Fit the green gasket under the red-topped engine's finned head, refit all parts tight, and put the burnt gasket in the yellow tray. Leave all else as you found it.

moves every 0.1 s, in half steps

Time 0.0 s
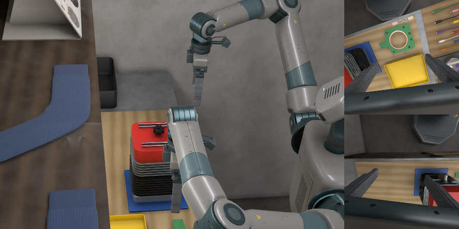C536 R538778672500600500499500400128e611709715 L520787553500600500499500400128e542734472

R501498497 L501498497
R501496497 L501496497
R501488497e495490497 L501490497e498494501
R504478499e496480499 L504480499e498482501
R504466499e496466499 L504466499e498470501
R504454499e496454499 L504454499e498458501
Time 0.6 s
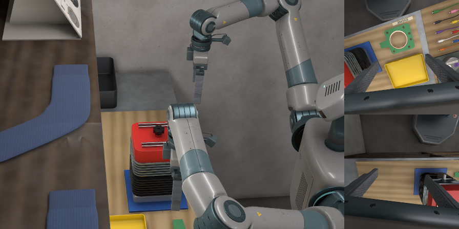C536 R538775672500600500499500400128e611707715 L520784553500600500499500400128e542731472

R503444497e495446497 L503444497e498448501
R501432497e496440495 L501434497e499442503
R501428497e496438495 L501430497e501440502
R501430497e496440495 L501432497e499442503
R503436497e495442497 L504436499e499444503
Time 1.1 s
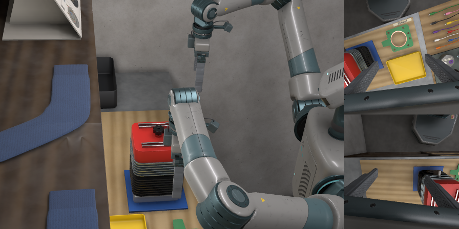C536 R538762672500600500499500400128e612696715 L520772552500600500499500400128e543720472

R503440497e495442497 L504440499e499444503
R503444497e496442499 L504444499e498446501
R504442499e496442499 L502442499e498444501
R504440499e495440497 L501440497e498444501
R502440499e495440497 L501440497e498444501
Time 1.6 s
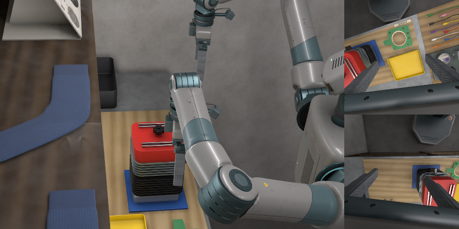C536 R538751672500600500499500400128e612685715 L520761553500600500499500400128e543709472

R501440497e493442498 L503442497e498446501
R501440497e493442498 L503442497e498446501
R503440497e493442498 L503442497e498446501
R503440497e495440497 L501440497e498444501
R503442497e495440497 L504442499e498444501
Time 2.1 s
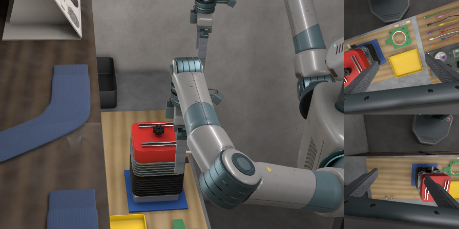C536 R538740672500600500499500400128e612674715 L520750553500600500499500400128e543698472

R503440497e495440497 L504440499e498444501
R503440497e495442497 L504440499e498444501
R503438497e495442497 L501440497e499446503
R501442497e494444500 L501444497e498448501
R502442499e494442500 L501444497e498446501
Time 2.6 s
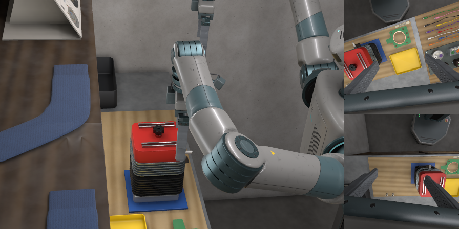C536 R538729672500600500499500400128e612663715 L520738553500600500499500400128e543687472

R502440499e494440500 L503440497e498444501
R504438499e495438497 L503438497e498442501
R503438497e495438497 L503438497e498442501
R503440497e495440497 L504440499e498444501
R503444497e493442498 L504446499e496446501
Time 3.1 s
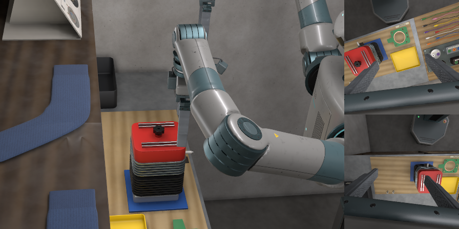C536 R538718672500600500499500400128e612651715 L520727553500600500499500400128e543675472

R503454497e492446500 L504454499e496452499
R503464497e492458500 L501466497e496464499
hold
hold
L503494497
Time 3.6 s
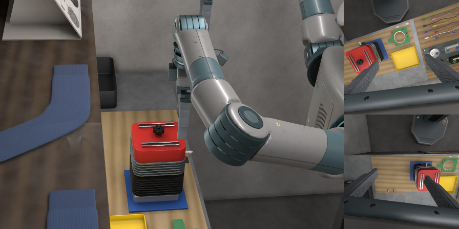C536 R538713672500600500499500400128e611644715 L520722553500600500499500400128e542669472

hold
hold
hold
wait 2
R502496499500502500500
R505496503500504500500
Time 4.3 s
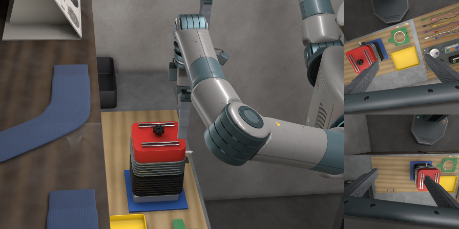C536 R538712672500600500498500400128e612644715 L520722553500600500499500400128e542668472

R507496508499510503500
R509498514499514503500
R513498521497520503500
R515500527496526501500
R517500533496532501500
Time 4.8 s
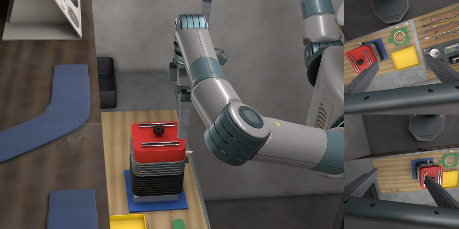C536 R540712676499600498487498401128e615646718 L520722553500600500499500400128e542668472

R518502536494536502500
R521504540494540502500
R523506541492546502500
R526510542490550503500
R528514543488554502500
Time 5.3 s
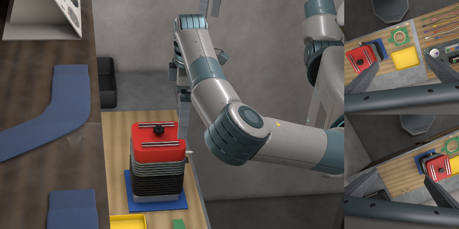C536 R543714684496600493459492409128e622651723 L520722553500600500499500400128e542668472

R528520543487556500500
R528524543485560498500
R528530542484562497500e537564539
R527534538482566495500e535572539
R527540531481566493500e529580539
